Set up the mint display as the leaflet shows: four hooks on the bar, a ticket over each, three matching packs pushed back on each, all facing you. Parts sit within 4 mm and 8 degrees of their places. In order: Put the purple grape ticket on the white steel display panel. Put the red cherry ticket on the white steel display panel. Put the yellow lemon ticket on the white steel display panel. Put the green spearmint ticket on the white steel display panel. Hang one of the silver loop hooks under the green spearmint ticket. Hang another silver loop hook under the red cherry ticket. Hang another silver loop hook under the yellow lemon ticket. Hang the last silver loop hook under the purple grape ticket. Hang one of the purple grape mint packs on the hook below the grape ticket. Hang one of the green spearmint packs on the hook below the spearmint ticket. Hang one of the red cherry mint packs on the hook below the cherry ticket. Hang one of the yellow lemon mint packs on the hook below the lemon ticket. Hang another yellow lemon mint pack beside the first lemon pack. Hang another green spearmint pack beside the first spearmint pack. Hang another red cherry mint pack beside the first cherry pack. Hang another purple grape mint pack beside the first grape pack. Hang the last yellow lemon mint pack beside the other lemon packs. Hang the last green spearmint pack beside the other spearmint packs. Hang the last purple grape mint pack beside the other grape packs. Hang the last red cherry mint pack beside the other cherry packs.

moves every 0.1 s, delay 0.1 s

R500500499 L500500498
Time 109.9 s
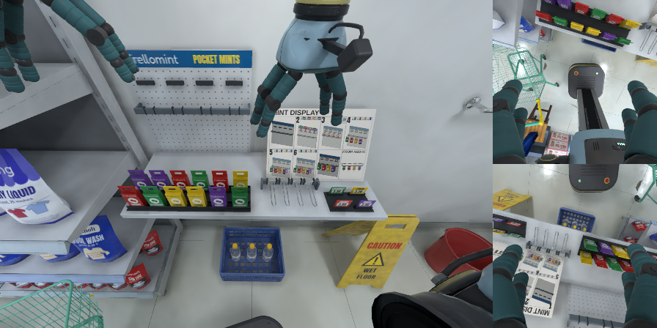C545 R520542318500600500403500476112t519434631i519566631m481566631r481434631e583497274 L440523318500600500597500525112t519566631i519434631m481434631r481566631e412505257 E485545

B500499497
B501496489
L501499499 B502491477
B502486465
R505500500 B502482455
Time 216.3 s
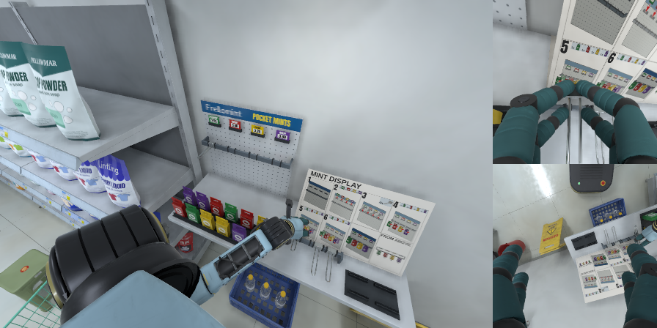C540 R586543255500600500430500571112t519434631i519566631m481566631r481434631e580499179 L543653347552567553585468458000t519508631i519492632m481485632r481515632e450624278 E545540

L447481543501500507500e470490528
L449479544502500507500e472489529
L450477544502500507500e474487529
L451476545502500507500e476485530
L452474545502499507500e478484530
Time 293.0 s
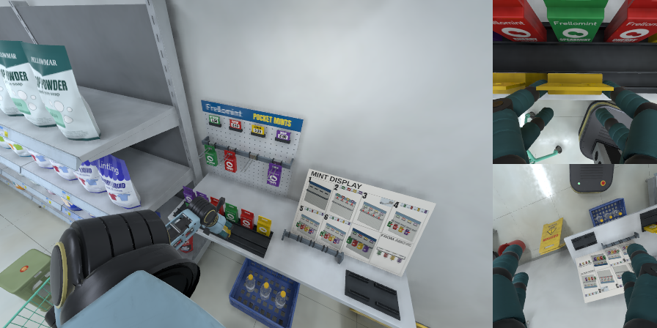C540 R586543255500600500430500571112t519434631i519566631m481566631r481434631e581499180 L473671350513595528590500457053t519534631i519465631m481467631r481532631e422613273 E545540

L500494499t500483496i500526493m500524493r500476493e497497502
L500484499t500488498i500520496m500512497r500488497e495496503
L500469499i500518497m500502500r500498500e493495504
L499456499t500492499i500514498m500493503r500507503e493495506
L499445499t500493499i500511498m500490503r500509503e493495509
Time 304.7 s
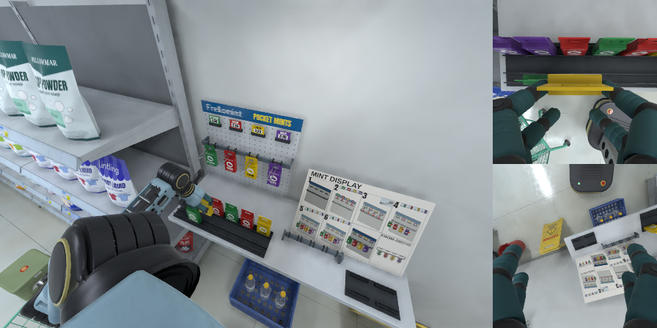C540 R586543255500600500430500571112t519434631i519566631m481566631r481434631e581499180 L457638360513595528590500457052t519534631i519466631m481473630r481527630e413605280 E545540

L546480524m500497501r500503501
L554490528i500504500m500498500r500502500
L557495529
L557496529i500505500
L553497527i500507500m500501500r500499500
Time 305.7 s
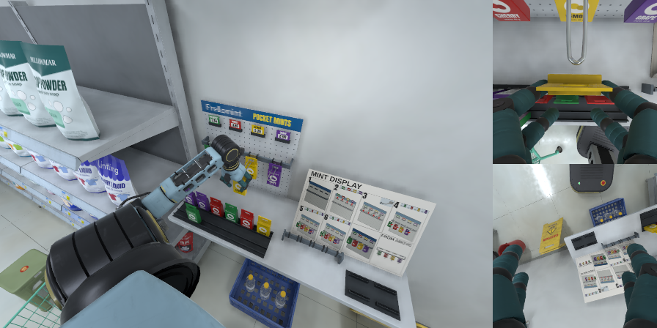C540 R586543255500600500430500571112t519434631i519566631m481566631r481434631e580499179 L491633378512595528590501457052t519533631i519466632m481473631r481527631e429602314 E545540

Lt500497500i500505499m500498500r500502500
hold
L500499500i500505499m500498500r500502500
L503499505
L506499511i500506499
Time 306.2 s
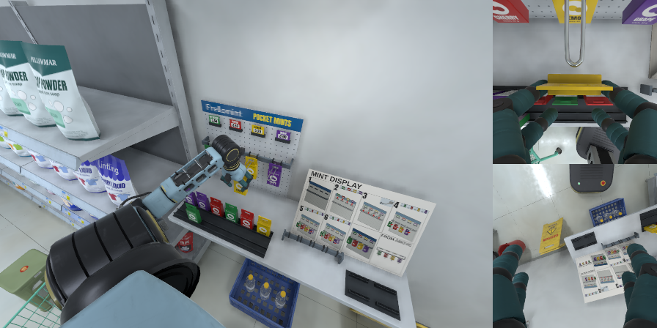C540 R586543255500600500430500571112t519434631i519566631m481566631r481434631e581499179 L492633378513595528590500457052t519534631i519465631m481471631r481529631e429602314 E545540

L509500518t500495499i500507499m500502500r500498500
L511500522i500509499m500503500r500497500
L512500524t500494499
L512499525t500495500i500508499
L512498525t500496500i500507499m500499500r500501500
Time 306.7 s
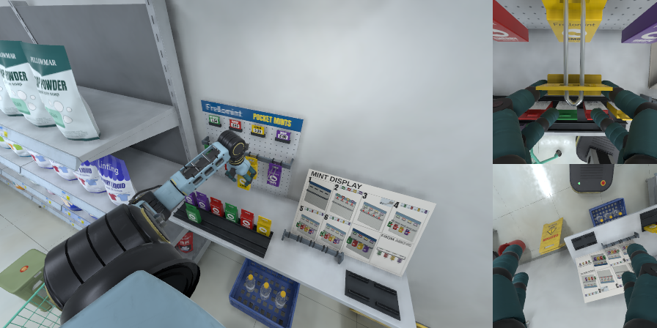C540 R586543255500600500430500571112t519434631i519566631m481566631r481434631e580499179 L496633388513595527590500457052t519533631i519465631m481473631r481527631e437601320 E545540

L511498524t500497500i500506500
L509498519m500498500r500502500
L507498514i500505499m500498500r500502500
L504500507i500505499r500502500
L502502503
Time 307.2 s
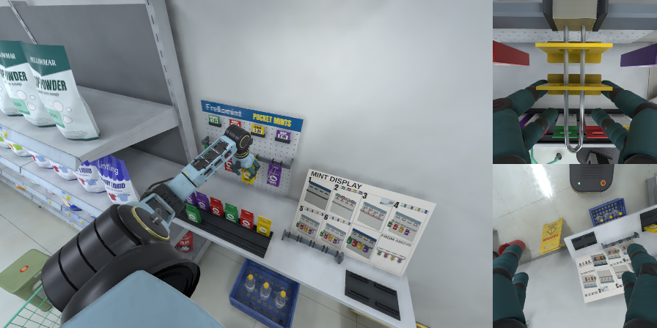C540 R586543255500600500430500571112t519434631i519566631m481566631r481434631e580499179 L500633396513595528590500457052t519533631i519465631m481471631r481529631e443599324 E545540

Li500506499r500500501
Lt500496499i500508499m500502500r500498500
L499500498t500495499r500497500
hold
Lt500496500r500499500
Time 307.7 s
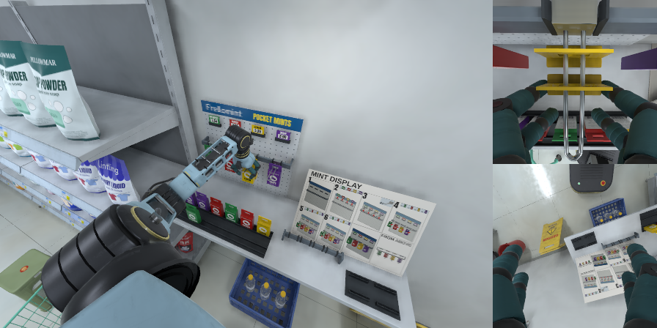C540 R586543255500600500430500571112t519434631i519566631m481566631r481434631e580499179 L500634396513595528590500457052t519533631i519465631m481473631r481527631e443599324 E545540

Lt500497500i500506500m500499500r500501500
Lt500498500i500503500m500499500r500501500
Lt500499500i500499500m500499500r500501500
Lt500502500i500498500m500498500r500502500
Lt500504500i500496500m500496500r500504500
Lt500507500i500494500m500490500r500510500
Lt500504500i500495500r500510500
Li500499500
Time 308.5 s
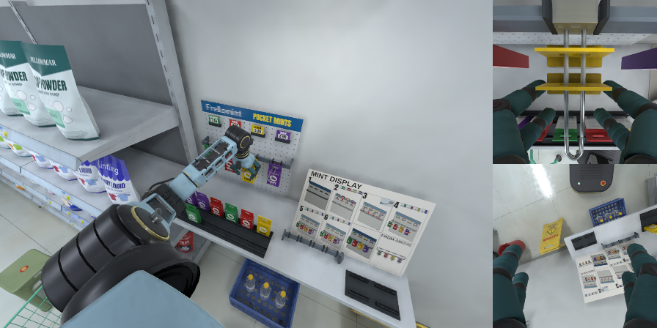C540 R586543255500600500430500571112t519434631i519566631m481566631r481434631e580499179 L500634396513595528590500457064t519539631i519460631m481465631r481535631e443599324 E545540

Li500502500
Li500502500
hold
L497498493
L493497483
L486497468
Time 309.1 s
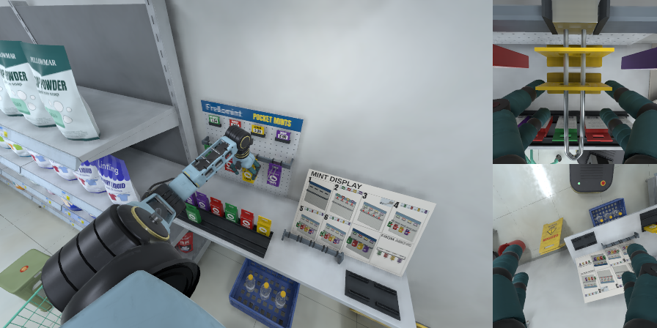C540 R586543255500600500430500571112t519434631i519566631m481566631r481434631e580499179 L500634395513595528590500457063t519539631i519461631m481462631r481539631e442600323 E545540

L478498454
L468497447m500499501
L457495449
L447495458
L438497469e459499456
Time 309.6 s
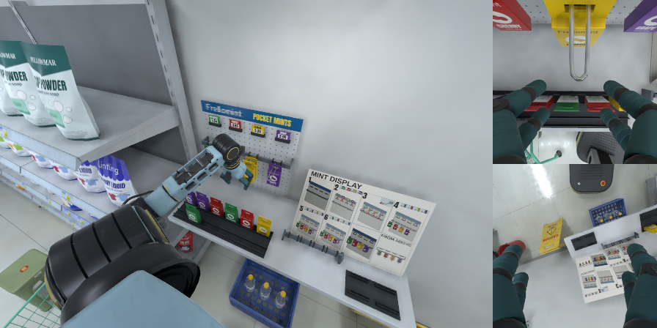C540 R586543255500600500430500571112t519434631i519566631m481566631r481434631e581499179 L488633377514595529590500457063t519539631i519461631m481461631r481539631e424603309 E545540

L434503477e465499453
L432510481
L433519483
L434528484
L438535484
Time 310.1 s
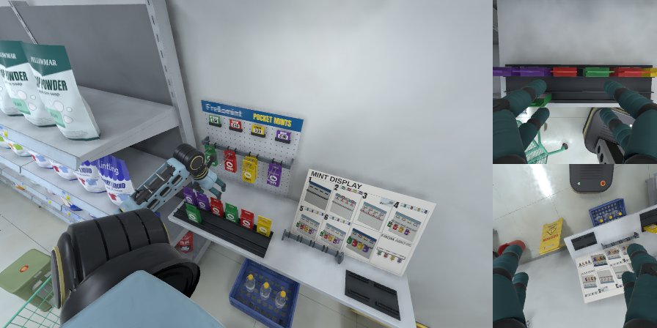C540 R586543255500600500430500571112t519434631i519566631m481566631r481434631e581499179 L461636369514595528590499457062t519539631i519461631m481461631r481539631e413604288 E545540

L441541485
L448542487
L455540488e496498473
L467530491
L481517494
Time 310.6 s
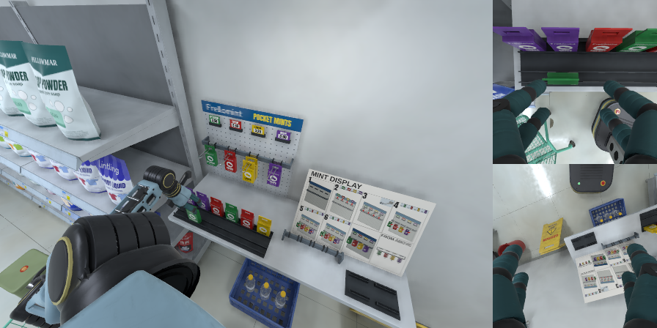C540 R586543255500600500430500571112t519434631i519566631m481566631r481434631e581499180 L439653364514595528590499457062t519539631i519461631m481461631r481539631e411604274 E545540

hold
hold
hold
hold
L501509501
L502518504
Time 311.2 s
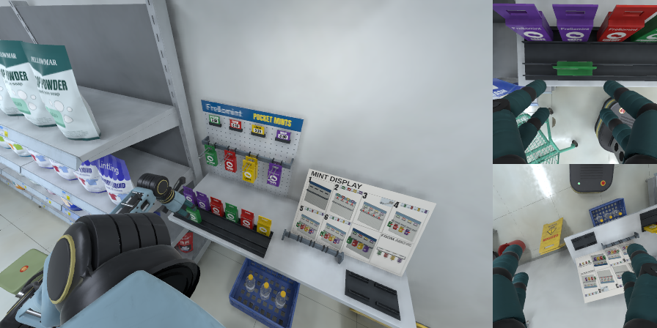C540 R586543255500600500430500571112t519434631i519566631m481566631r481434631e581499180 L436656363513595528590500457062t519539631i519461631m481461631r481539631e411603273 E545540

L503526506
L504529508
L504529508
L504527507
L502518504
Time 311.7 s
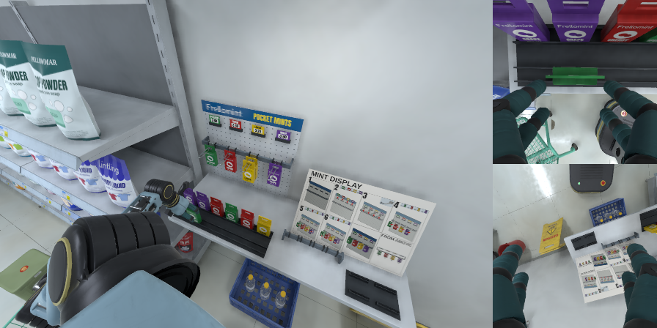C540 R586543255500600500430500571112t519434631i519566631m481566631r481434631e581499179 L437667366513595528590500457062t519539631i519461631m481461631r481539631e414607277 E545540

L501509501
hold
hold
hold
Lt500495500i500505500m500505500r500495501
hold
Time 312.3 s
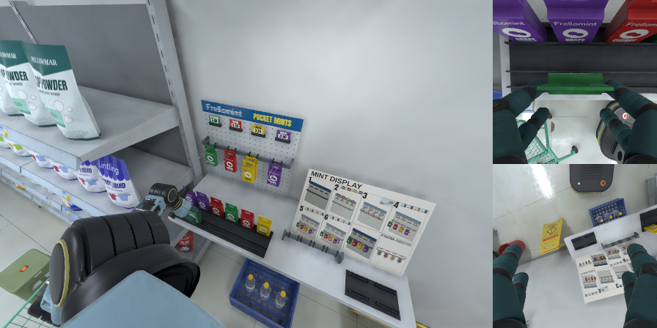C540 R586543255500600500430500571112t519434631i519566631m481566631r481434631e581499180 L438671367513595528590500457062t519539631i519461631m481461631r481539631e415607277 E545540

Lt500495500i500505500r500495500
Lt500499500i500501500m500501500r500499500
Lt500494499i500509499m500508499r500491499
Lt500488497i500519496m500518496r500482496
Lt500483496i500527493m500526493r500475493
